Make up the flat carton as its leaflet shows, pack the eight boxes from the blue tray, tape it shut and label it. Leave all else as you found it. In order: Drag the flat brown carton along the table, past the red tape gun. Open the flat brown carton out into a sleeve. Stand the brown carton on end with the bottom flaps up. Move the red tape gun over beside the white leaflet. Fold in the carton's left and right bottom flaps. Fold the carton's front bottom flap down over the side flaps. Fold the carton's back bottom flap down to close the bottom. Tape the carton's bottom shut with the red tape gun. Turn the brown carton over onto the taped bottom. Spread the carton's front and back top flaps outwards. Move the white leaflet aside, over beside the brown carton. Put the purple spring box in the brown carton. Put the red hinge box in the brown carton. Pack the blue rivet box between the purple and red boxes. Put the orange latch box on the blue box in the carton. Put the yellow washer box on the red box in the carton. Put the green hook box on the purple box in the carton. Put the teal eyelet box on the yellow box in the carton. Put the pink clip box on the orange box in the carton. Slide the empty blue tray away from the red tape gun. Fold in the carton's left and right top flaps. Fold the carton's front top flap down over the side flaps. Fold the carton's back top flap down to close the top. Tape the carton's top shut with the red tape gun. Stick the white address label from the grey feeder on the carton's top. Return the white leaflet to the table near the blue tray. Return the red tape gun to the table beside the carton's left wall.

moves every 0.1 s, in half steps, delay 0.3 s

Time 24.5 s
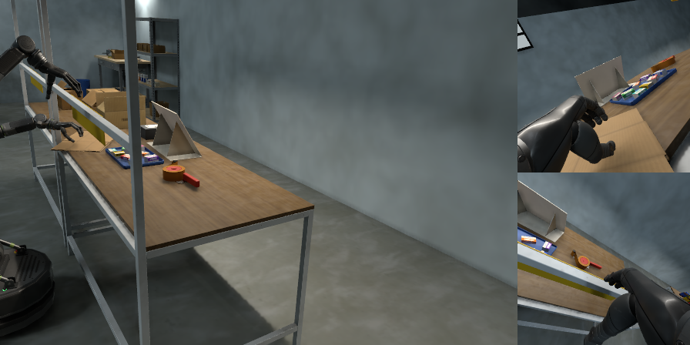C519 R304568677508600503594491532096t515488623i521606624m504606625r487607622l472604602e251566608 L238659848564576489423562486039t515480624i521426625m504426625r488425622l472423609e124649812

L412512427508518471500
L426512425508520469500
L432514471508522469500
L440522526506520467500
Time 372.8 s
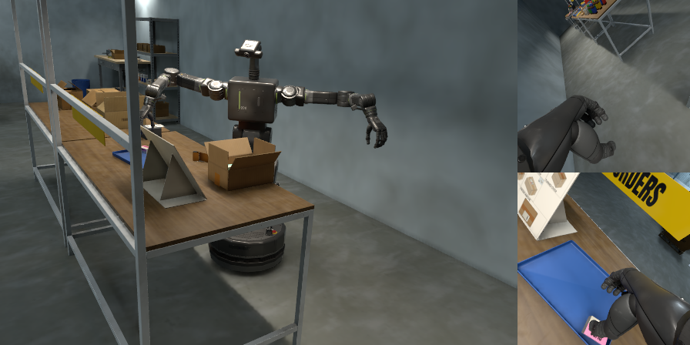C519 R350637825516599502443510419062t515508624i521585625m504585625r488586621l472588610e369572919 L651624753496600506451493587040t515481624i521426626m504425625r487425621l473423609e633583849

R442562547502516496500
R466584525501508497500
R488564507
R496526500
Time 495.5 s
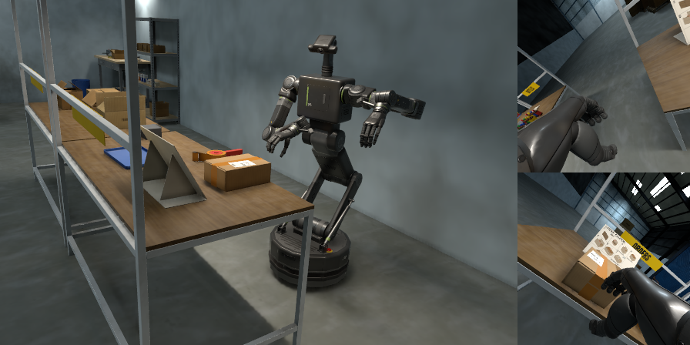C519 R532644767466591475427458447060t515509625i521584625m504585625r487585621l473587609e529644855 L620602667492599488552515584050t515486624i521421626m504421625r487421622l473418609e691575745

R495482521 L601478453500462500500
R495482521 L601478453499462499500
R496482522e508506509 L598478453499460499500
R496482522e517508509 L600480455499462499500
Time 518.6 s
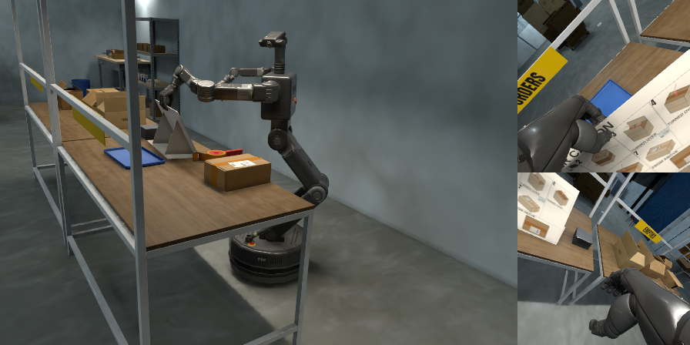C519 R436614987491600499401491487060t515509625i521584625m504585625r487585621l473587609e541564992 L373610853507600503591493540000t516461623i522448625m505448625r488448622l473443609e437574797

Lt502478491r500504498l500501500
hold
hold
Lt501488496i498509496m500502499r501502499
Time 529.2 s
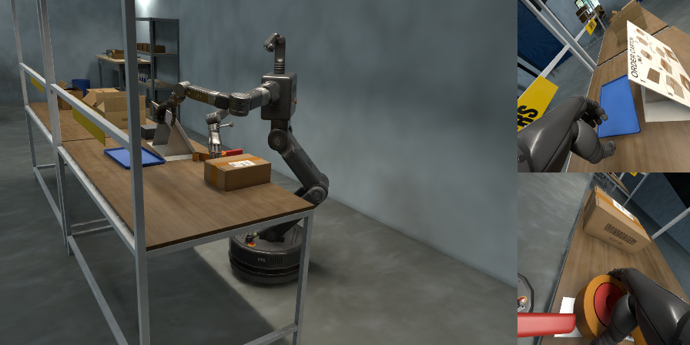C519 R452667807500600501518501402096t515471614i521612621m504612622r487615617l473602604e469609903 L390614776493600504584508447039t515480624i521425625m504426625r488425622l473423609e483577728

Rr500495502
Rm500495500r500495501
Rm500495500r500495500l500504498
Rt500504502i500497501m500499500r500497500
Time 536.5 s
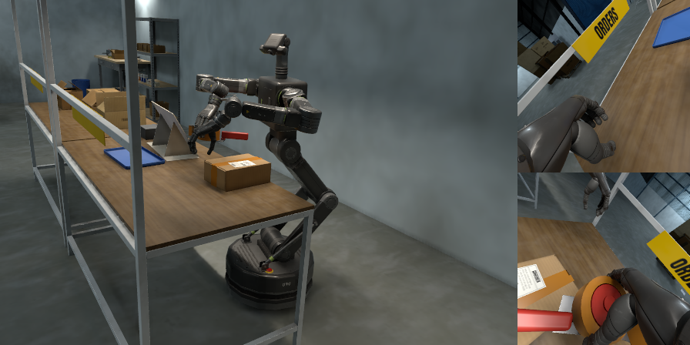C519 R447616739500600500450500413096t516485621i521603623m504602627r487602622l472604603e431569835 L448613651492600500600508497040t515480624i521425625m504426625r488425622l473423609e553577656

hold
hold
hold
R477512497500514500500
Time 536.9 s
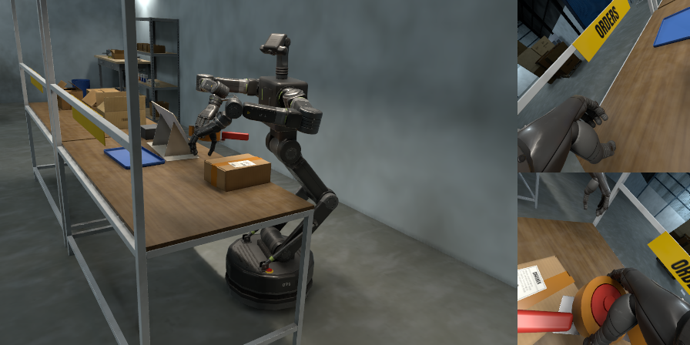C519 R447616738500600500450500413096t516485621i522603624m504602627r487602622l472604603e431568835 L449614650492600500600508497040t515480624i521425625m504426625r488425622l473423609e553577656

R451530491500530500500
R436542490500538500500
R437542489500538500500
R437540489500538500500
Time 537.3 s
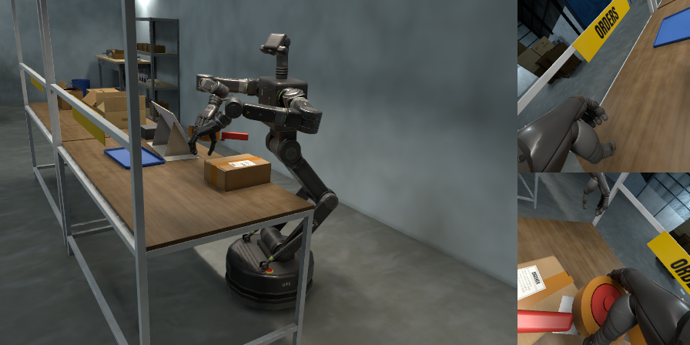C519 R446617738500600500448500415096t516485621i522603624m504602627r488602622l472604603e431569834 L449614650492600500600508497040t515480624i521425625m504426625r488425622l473423609e553577656

R437538489500538500500
R439538490500538500500e506518469
R436540490499538502500e509518463
R437538489499538502500e510520465
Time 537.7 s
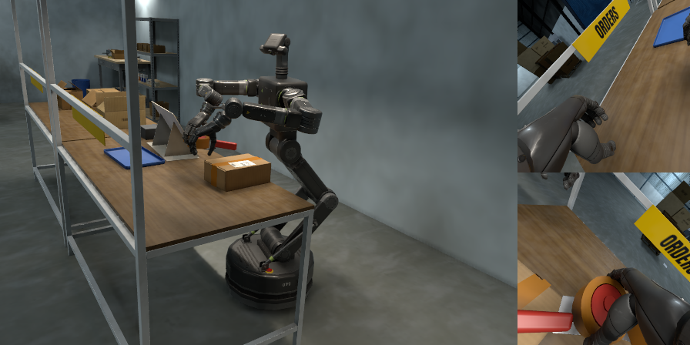C519 R432627735500600500427500431096t515485621i522603624m504602627r487602622l472604603e431575830 L449614650492600500600508497040t515480624i521425625m504426625r488425622l473423609e553577656

R437540489499538502500e513524462
R437544489500538500500e516530457
R441552491500536500500e519532454
R457572494500526500500e521542461
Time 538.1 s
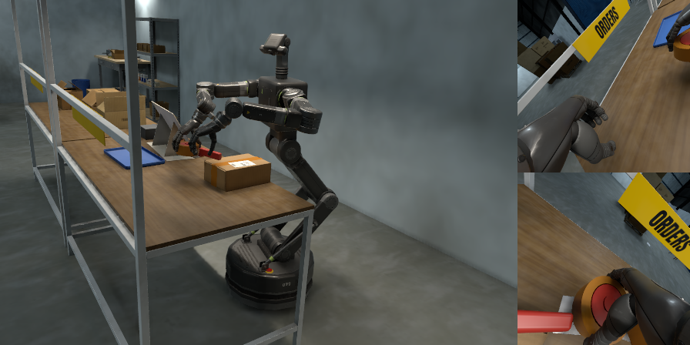C519 R420635733500600500412500453096t515485621i522603624m504602627r487602622l472604603e433579824 L449614650492600500600508497040t515480624i521425625m504426625r488425622l473423609e553577656

R477588497499514502500e521550471
R493590499e519550479
R500574503
R503554502
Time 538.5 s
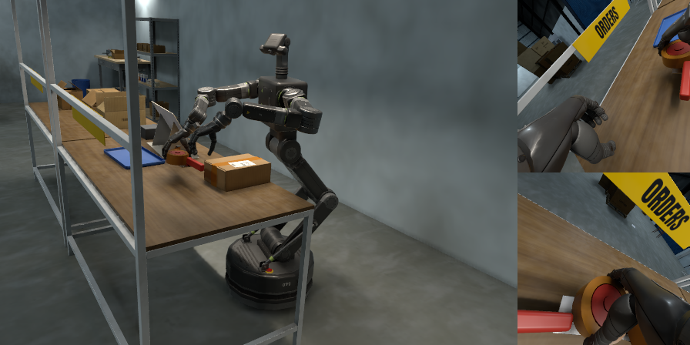C519 R408647730500600500403500475096t515485621i522603624m504602627r488602622l472604603e436586816 L449614650492600500600508497040t515480624i521425625m504426625r488425622l473423609e553577656

R503538502e515540494
R502518501e511532496
Re507520498
hold
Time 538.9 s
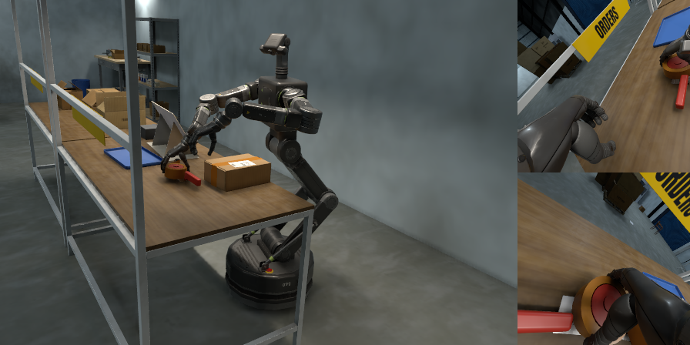C519 R407664730500600500403500477096t515485621i522603624m504602627r488602622l472604603e440595813 L449614650492600500600508497040t515480624i521425625m504426625r488425622l473423609e554577656

hold
Rt499510502m501485500
R500496503500500500500
hold
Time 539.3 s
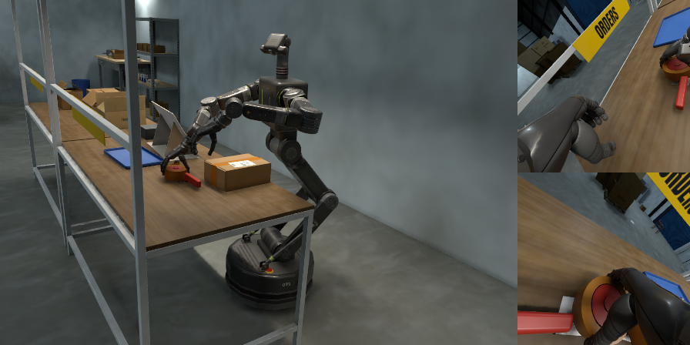C519 R406665730501600500403501477096t514485621i522603624m504602627r488602622l472604603e441598813 L449614650492600500600508497040t515480624i521425625m504426625r488425622l473423609e553577656

hold
hold
R503496502
hold
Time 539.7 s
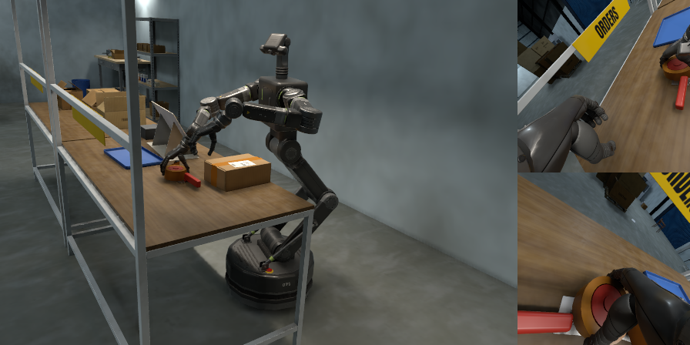C519 R406665730502600500403502478096t515485621i522603624m504602627r488602622l472604603e441598813 L449614650492600500600508497040t515480624i521425625m504426625r488425622l473423609e553577656

hold
R500496503500500500500
hold
hold
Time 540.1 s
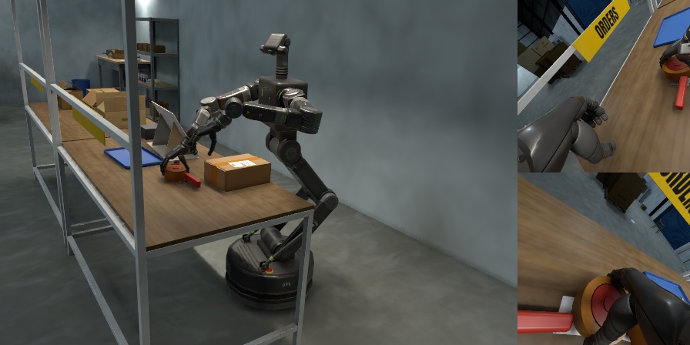C519 R406665730502600500403502478096t515485621i522603624m504602627r488602622l472604603e441598813 L449614650492600500600508497040t515480624i521425625m504426625r488425622l473423609e553577656

hold
R503498502t502508503i499490503m501490501
Rt499502501i500497501m500497500
Rt500500499i500499500m500501500r500501500l500501500
Rt499500499i500499501r500502500l500502499
Rt499499498i500500501m500501499r500503500l500503498
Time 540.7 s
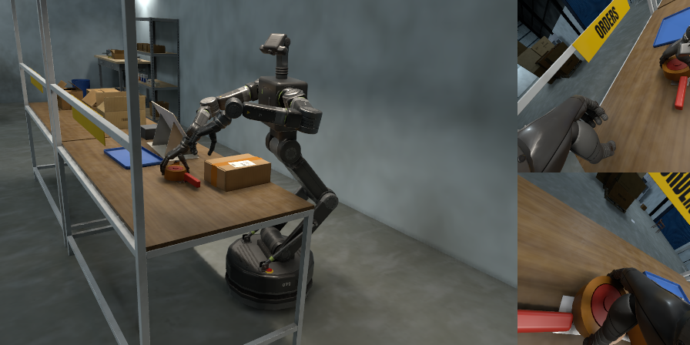C519 R406664730502600500403502478096t516484621i522605623m504603627r488602622l472604603e441598813 L449614650492600500600508497040t515480624i521425625m504426625r488425622l473423609e553577656

Rt499498499i500502500m500502499r500503500l500504497
Rt499494497i500505498m500509495r500508497l500504497
Rt503486492i499514492m500513493r500515491l500509493
Rt499486491i499516489m500512492r500513492l500510493
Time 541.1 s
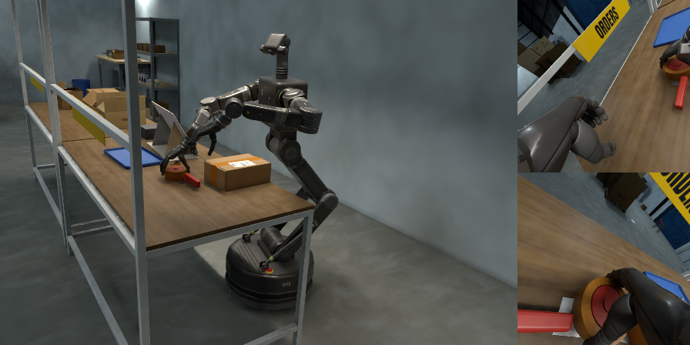C519 R406665730502600500403502478096t516482619i522606624m504604626r487605622l472605602e441598813 L449614650492600500600508497040t515480624i521425625m504426625r488425622l473423609e553577656

Rt498492494i499511492m500511493r500509494
Rt498499499r500505497l500505496
Rt500503502r500503498l499505495
Rt501504502
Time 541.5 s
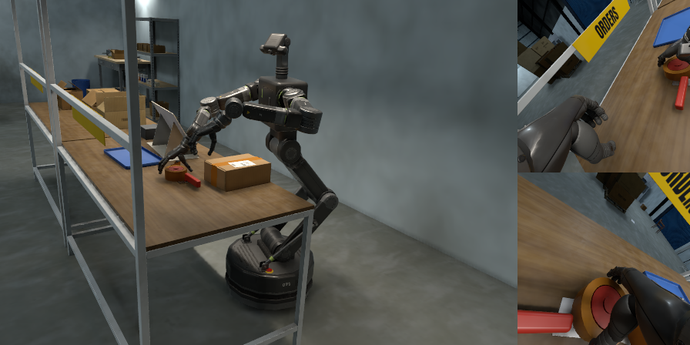C519 R406665730502600500403502477096t516468611i521620615m504617618r487619614l472613596e441598813 L449614650492600500600508497040t515480624i521425625m504426625r488425622l473423609e553577656

Rt500503502i500499501
hold
hold
hold
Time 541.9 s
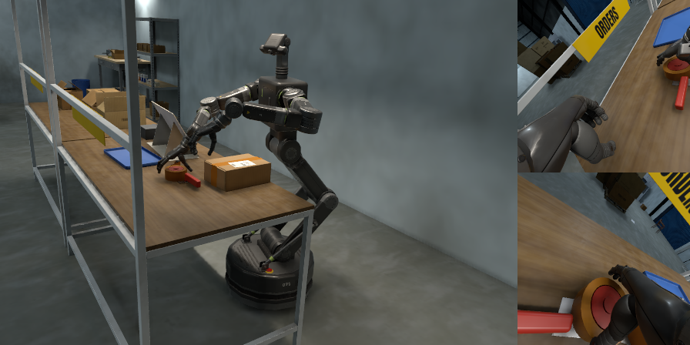C519 R406665730502600500403502478096t515470612i521622613m504622615r487623612l472616593e441598813 L449614650492600500600508497040t515480624i521425625m504426625r488425622l473423609e553577656

R502494501
R503476502499500504500
R505452504
R503428505
R502410507
R508408519e480450522
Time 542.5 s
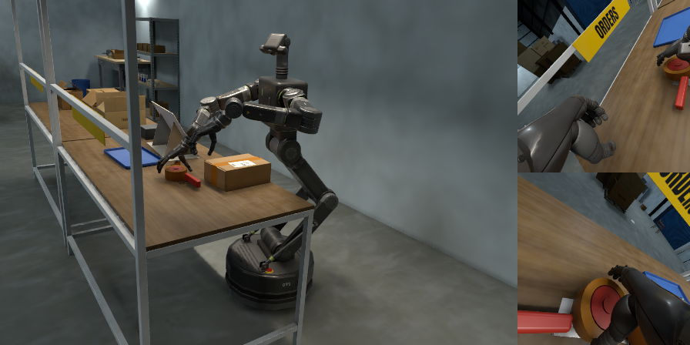C519 R407663730501600500403501477096t515472614i521622614m504622615r487623611l472616593e440597813 L449614650492600500600508497040t515480624i521425625m504426625r488425622l473423609e553577656

R514410537
R522422559
R527434572
R531438580
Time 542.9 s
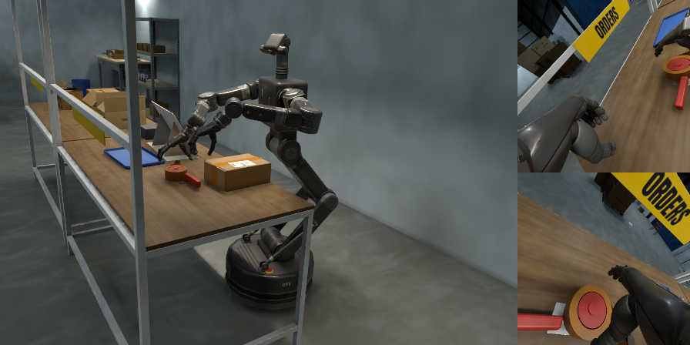C519 R407648731500600500403499478096t515472614i521622614m504622615r487623611l472616593e437590817 L449614650492600500600508497040t515480624i521425625m504426625r488425622l473423609e553577656

R530444578
R520462552e491474544
Re496486518
hold
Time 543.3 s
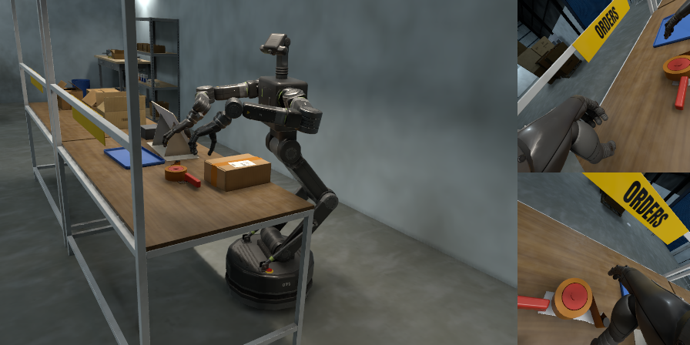C519 R412634744499600500403499478096t515472614i521622614m504622615r487623611l472616593e432583830 L449614650492600500600508497040t515480624i521425625m504426625r488425622l473423609e553577656

hold
R502498501
hold
hold
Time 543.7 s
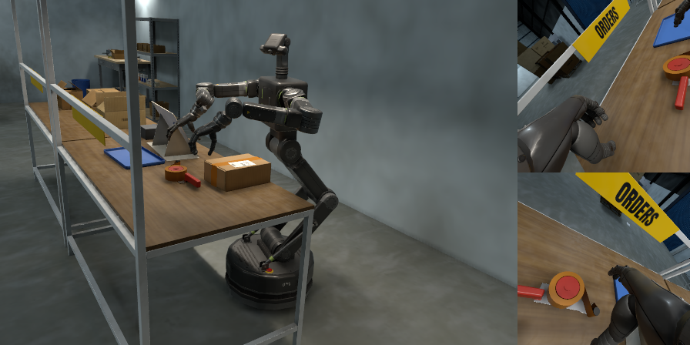C519 R414629750500600500403500477096t515472614i521622614m504622615r487623611l472616593e431580836 L449614650492600500600508497040t515480624i521425625m504426625r488425622l473423609e553577656

hold
hold
hold
hold
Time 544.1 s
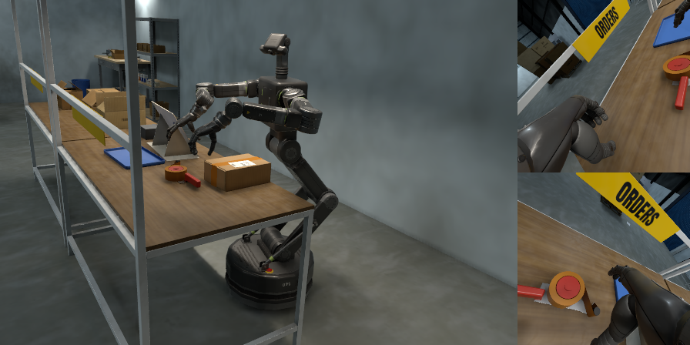C519 R414629750500600500403500478096t515472614i521622614m504622615r487623611l472616593e431580835 L449614650492600500600508497040t515480624i521425625m504426625r488425622l473423609e553577656

hold
hold
hold
hold
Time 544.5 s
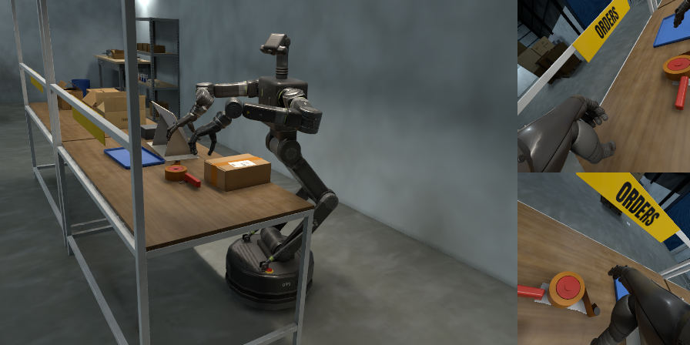C519 R414629750500600500403500478096t515472614i521622614m504622615r487623611l472616593e431580835 L449614650492600500600508497040t515480624i521425625m504426625r488425622l473423609e553577656

hold
hold
hold
hold
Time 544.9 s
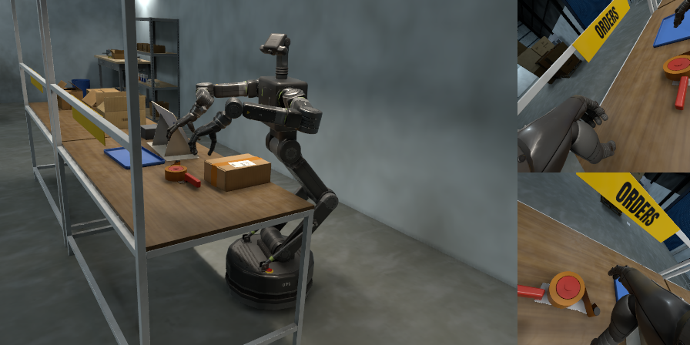C519 R414629750500600500403500477096t515472614i521622614m504622615r487623611l472616593e431580835 L449614650492600500600508497040t515480624i521425625m504426625r488425622l473423609e553577656

done
